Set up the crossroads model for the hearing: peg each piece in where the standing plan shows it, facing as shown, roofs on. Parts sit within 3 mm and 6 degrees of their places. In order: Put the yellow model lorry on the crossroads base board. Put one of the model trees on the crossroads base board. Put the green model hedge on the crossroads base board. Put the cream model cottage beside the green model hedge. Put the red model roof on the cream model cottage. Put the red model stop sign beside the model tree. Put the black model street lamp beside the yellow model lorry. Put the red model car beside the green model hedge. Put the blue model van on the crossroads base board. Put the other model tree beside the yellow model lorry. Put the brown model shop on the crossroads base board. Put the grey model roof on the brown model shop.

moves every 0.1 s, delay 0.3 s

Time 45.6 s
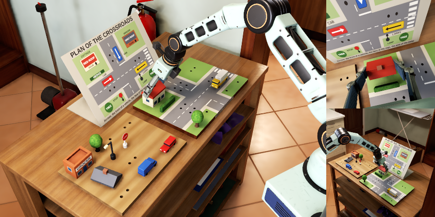C542 R488727536462589526560502580085e567615467

hold
hold
hold
hold
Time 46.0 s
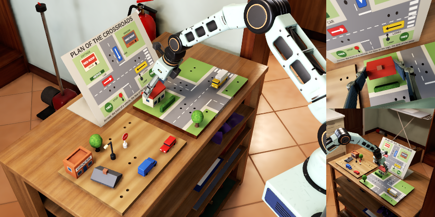C542 R488727536462589526560502580086e567615468

hold
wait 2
R500486499
R499473496500500500488
R493467482499500499500
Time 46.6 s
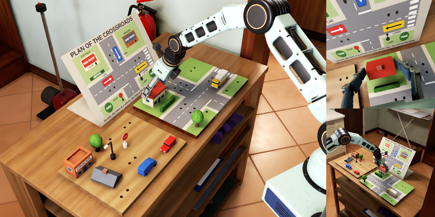C542 R488728536462589526560502580102e567615468

R487471466499500498471
R482480455499500498500
R481487450499500498474
R481494449
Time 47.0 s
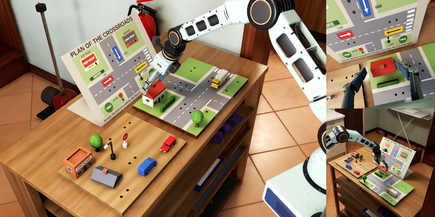C542 R486717530463589525560503580087e567607461

R480498448499499498476
R480500448
R480500448
R481500448499500498500
